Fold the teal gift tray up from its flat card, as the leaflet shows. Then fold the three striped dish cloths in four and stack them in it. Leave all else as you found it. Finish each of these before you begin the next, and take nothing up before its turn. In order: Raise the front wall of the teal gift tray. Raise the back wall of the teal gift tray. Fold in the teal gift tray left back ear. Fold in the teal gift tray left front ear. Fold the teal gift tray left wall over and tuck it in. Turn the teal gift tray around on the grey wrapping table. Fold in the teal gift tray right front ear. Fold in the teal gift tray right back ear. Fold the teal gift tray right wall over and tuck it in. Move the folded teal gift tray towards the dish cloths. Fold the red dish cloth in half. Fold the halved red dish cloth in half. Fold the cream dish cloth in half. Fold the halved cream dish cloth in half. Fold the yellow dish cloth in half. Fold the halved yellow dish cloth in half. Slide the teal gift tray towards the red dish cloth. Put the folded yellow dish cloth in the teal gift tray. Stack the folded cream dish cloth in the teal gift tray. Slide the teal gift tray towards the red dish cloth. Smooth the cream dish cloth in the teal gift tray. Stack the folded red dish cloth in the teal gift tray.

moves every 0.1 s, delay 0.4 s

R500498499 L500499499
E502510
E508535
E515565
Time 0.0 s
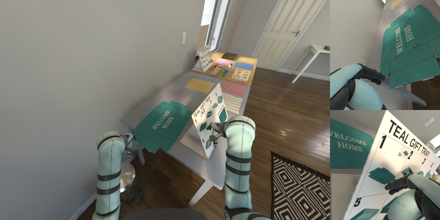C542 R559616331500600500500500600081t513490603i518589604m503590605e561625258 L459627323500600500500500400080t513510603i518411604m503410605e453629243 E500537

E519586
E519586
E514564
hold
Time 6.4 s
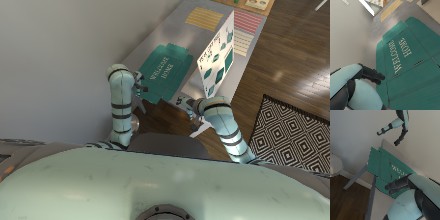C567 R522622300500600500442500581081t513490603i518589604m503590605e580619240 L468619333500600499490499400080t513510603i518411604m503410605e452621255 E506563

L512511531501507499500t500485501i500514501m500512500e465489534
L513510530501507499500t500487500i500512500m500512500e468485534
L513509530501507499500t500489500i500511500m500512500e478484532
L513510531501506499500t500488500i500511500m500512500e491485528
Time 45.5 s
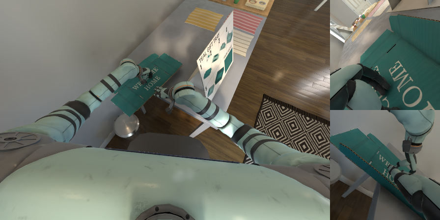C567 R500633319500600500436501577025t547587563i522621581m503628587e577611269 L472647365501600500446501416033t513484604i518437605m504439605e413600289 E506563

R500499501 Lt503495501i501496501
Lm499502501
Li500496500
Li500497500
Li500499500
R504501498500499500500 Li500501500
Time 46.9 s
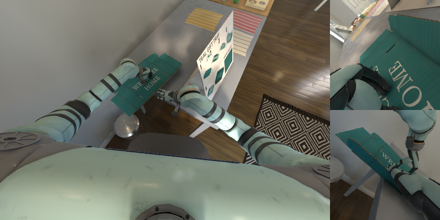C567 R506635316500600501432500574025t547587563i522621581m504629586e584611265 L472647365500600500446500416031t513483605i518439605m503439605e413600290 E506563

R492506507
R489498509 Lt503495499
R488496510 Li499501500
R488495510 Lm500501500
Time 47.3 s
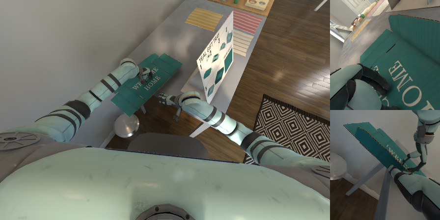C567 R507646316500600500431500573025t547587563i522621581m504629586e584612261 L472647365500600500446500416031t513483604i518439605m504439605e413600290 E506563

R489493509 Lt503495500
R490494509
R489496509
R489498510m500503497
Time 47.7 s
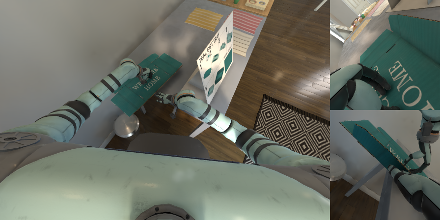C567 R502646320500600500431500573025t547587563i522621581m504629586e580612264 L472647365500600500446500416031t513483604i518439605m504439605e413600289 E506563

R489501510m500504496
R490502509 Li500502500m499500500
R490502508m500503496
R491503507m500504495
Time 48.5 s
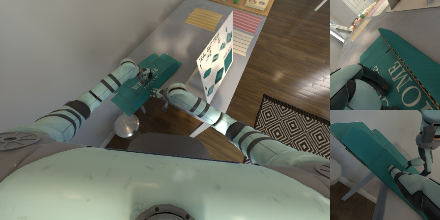C567 R493646327500600501431499573023t547587563i522621581m503625590e570610272 L472647365500600500446500416030t512482604i517438605m503440605e412600290 E506563

R495507504m500506492 L500508499t504502500
Lt504503501
L500509498t505504501
Rm500502498 Lt504505502i501502501
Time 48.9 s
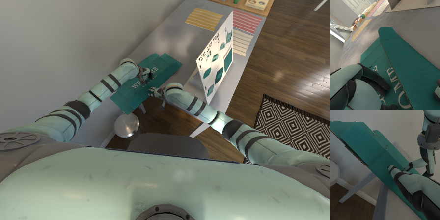C567 R490648330498600502432497573025t547587563i522621581m504627587e568610273 L471647366500600500446500416026t512478604i517439605m503439605e412600290 E506563

Lt505506502
Lt505507501
Rm500503496 Lt505508501
Rm500503497 Lt504508501i501501500
Lt503508501
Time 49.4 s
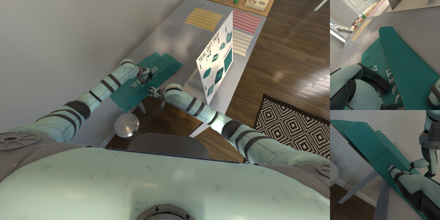C567 R489649330498600503432496573026t547587563i522621581m504630584e568610273 L471647366501600501446501416027t513479604i518440606m504439605e412600290 E506563

Rm499502498 Li501500500
Lt502509501
Li501500500
R499500501m499501499 Lt502510501
R502497499
R504494497 Lt501511501i501499500
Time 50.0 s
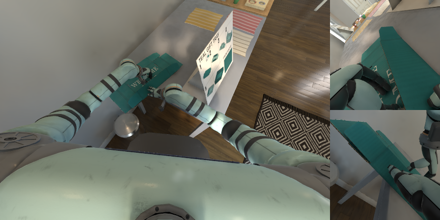C567 R489649330498600503432496573026t547587563i522621581m504631584e568610273 L471647366501600501447501416028t514480604i518440606m504439605e412600290 E506563

R505492495m499500499
R507493493 Lt500511501
R509496492 Li500498500
R510497491 L499508497t500512501
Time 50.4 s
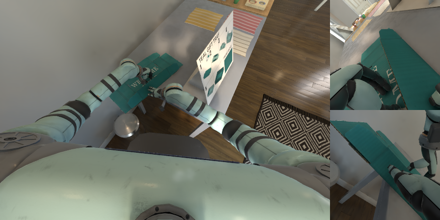C567 R491647329499600502431498573026t547587563i522621581m504630584e569610272 L472647366501600500446501416028t514480604i518441605m504439605e413600289 E506563

R510498490m500501499 Lt499512501i500497500
R510498490 Lt499513501
R509497491 Li500497501m499500501
R510499491m500499502 Lt498513501
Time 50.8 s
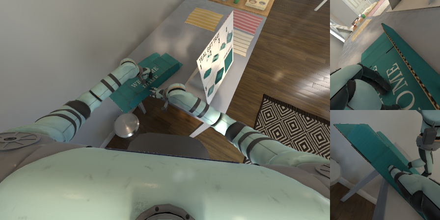C567 R493645326499600501431499573026t547587563i522621581m503630584e571611271 L472647366501600500446500416028t514480604i518440605m504439605e413600289 E506563

R509500491m500498503
R508501492 Lt498513501
R508502492
R508501493 Lt498512501
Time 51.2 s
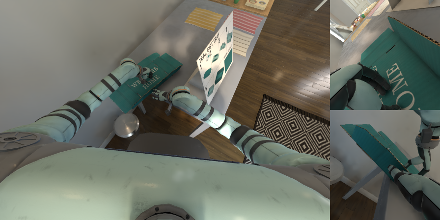C567 R498645321500600501431499573027t547587563i522621581m503631583e577612266 L472647365500600500446500416029t514482604i518440605m503439605e413600289 E506563

R508501493 Li500497500
R506501494
Lt497512501m501499501
R500499499
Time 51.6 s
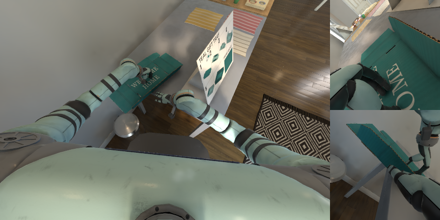C567 R502645318500600501431499573026t547587563i522621581m503629585e580612263 L472647366501600500446500416030t514482604i518440605m503440605e413600289 E506563

Li500499501m501498501
Li500501501
Li500502500
Lm500498500
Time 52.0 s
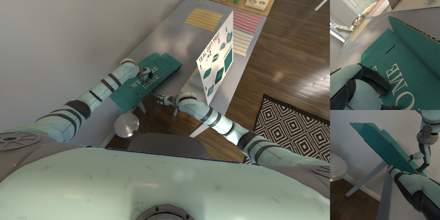C567 R504646316500600500431499573026t547587563i522621581m503629585e582613262 L472647366500600500446500416031t513482605i518437605m503440605e413600289 E506563

R500493501501500501500 L497504497
R502481503502499502500 L497495497t497511500
R503473504503498503500 L497485498i500502500
R503470503504499504500 L499478499t500497500i500501500
R499475506504499504500 L493478498500498500500t502491500m500501500
R492484512504499503500 L480482495500494500500t502490500i500499500
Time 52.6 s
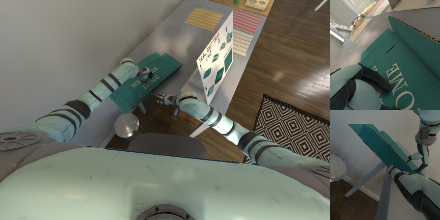C567 R504642317498600502431498572026t547587563i522621581m503629585e583612262 L471646365500600499446499416039t511490605i518439605m504438606e412600289 E506563

R486489516503499503500 L471485494500492500500t501493499
R484490517503500504500 L468486494500491500500
R484490517504500504500 L467486495500491500500
R485490517504500504500 L468486494500491500500
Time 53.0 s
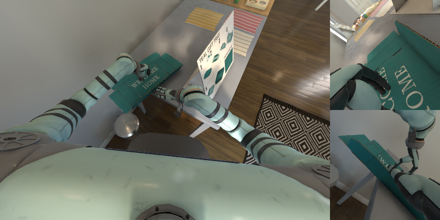C567 R503632321493599508430489570026t547587563i522621581m503629585e584610265 L467638364500600500450500413034t512486605i518440605m504438605e407597288 E506563

R485490517504499504500 L469486494500491500500
R486490517504499504500 L469486494499491500500
R486490517504500504500 L469486494499491501500
R485490517504500503500 L469485494500492501500
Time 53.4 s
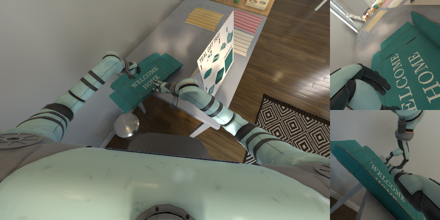C567 R497628328488599512430483570026t547587563i522621581m503629585e580609269 L455633362500600500461500408031t512482604i518439605m504439605e400595284 E506563

R489492513503500503500 L476489495500494501500
R496495505502500502500 L489494497500497500500
L499497498500499500500
L502498499
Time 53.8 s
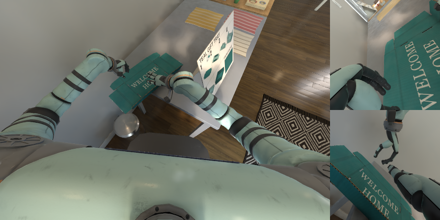C567 R490625336482597517431476568026t547587563i522621581m503629585e575607274 L440627360500600500474500403031t512482604i518439605m504439605e392591278 E506563

R501499499
hold
hold
R501499498 L501499498
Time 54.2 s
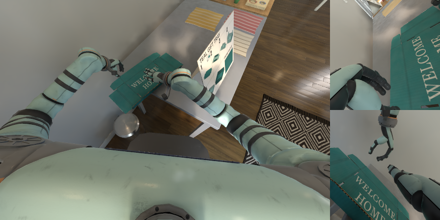C567 R488623339481596519431473567026t547587563i522621581m503629585e573606277 L436625359500600500478500402031t512482604i518439605m504439605e388589276 E506563

R501499498
hold
L501498499
hold
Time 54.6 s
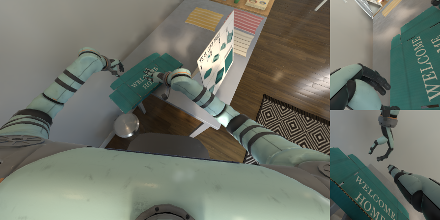C567 R488623339481596519431473567026t547587563i522621581m503629585e572606276 L436625359500600500478500402031t512482604i518439605m504439605e388589276 E506563

hold
Rt509494503i500496504m500498502
Rt519473517i498487513m500489510
Rt512447532i497478519m500477516
Rt484427538i496477516m500466516
Rt451425526i497480511m500474510
Rt454450512m500483504
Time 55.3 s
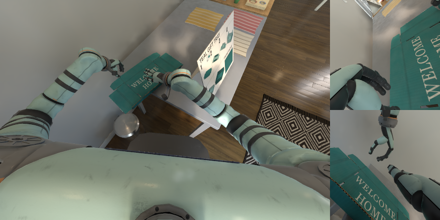C567 R488623339481596519431473567027t551584564i522619583m503628587e572606276 L436625359500600500478500402031t512482604i518439605m504439605e388589276 E506563

Rt469472500
Ri500498501
Rt495495498
R499500498t497503501i500492502m500497500
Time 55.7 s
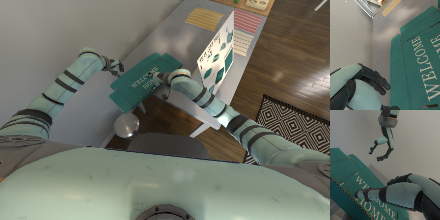C567 R488623339481596519431473567066t545517604i518595601m503597604e572606276 L436625359500600500478500402031t512482604i518439605m504439605e388589276 E506563

R492506494499500499500t499509501i500486502m500491500
R484512490t499515501i500485501m500488500e492499503
R480515488499500499500t500512500i500488500m500488500e493496506
R482516489499500499500t500510500i500490500m500488500
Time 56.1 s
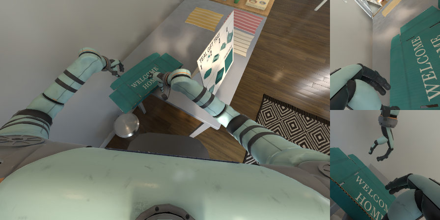C567 R488623339481596519431473567081t514490603i518590604m504590605e572606276 L436625359500600500478500402031t512482604i518439605m504439605e388589276 E506563

R489514494t500510500i500496500m500488500
R495512499t500506500i500495500m500493500
R497511501500499500500t500504500m500495500
R498511501t500503500m500499500
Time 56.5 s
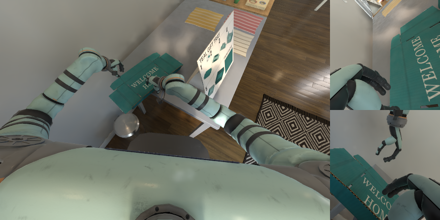C567 R481630335482597517431475568058t513504605i518572605m504577605e568606277 L436625359500600500478500402031t512482604i518439605m504439605e388589276 E506563

R498511501500500500500t501516497i500490498m500494499
R498511501t500501500i500498500m500499500
R499506500t500498500i500501500m500499500
hold
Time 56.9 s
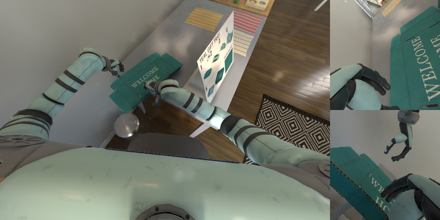C567 R478635335483597517430476568044t513511605i518567606m504568605e566607276 L436625359500600500478500402031t512482604i518439605m504439605e388589276 E506563

hold
hold
hold
hold
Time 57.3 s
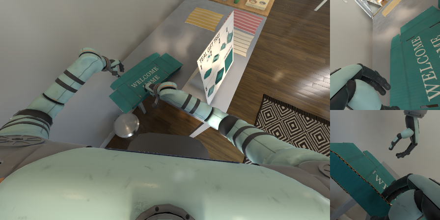C567 R477640335483597517430476568035t513516604i518563605m504565605e565608276 L436625359500600500478500402031t512482604i518439605m504439605e388589276 E506563

hold
R501498499
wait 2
Rt500503500i500498500m500498500
Rt500505500i500495500m500495500
hold
Rt500504500i500495500m500495500
Rt500504500i500495500m500495500
Rt500504500
Rt500504500i500495500m500496500
